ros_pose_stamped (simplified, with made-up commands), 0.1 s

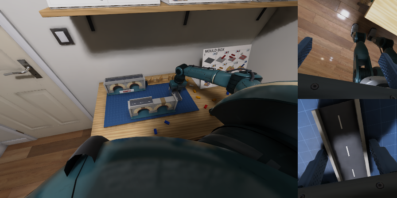R 479 -450 848, 0 0 -100, -25 -97 0, 69. L 300 301 1193, 0 0 -100, 0 -100 0, 110. Base. Head -26 50. Camera 98 -34 1409, 57 -28 -77, -44 -90 0
right_pose: {position: {x: 0.4789, y: -0.4496, z: 0.8484}, orientation: {x: 0.992, y: -0.128, z: 0.002, w: 0.001}}
right_gripper: {position: 0.0693}
left_pose: {position: {x: 0.2997, y: 0.3010, z: 1.1927}, orientation: {x: 1.000, y: 0.000, z: 0.000, w: 0.000}}
left_gripper: {position: 0.1100}
base: {forward: 0.0000, left: 0.0000, turn_left: 0.000}
head: {pan: -0.461, tilt: 0.876}

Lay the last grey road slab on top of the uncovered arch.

right_pose: {position: {x: 0.4790, y: -0.4496, z: 0.8486}, orientation: {x: 0.992, y: -0.128, z: 0.002, w: 0.001}}
right_gripper: {position: 0.0492}
base: {forward: 0.0000, left: -0.0001, turn_left: 0.000}
head: {pan: -0.460, tilt: 0.874}
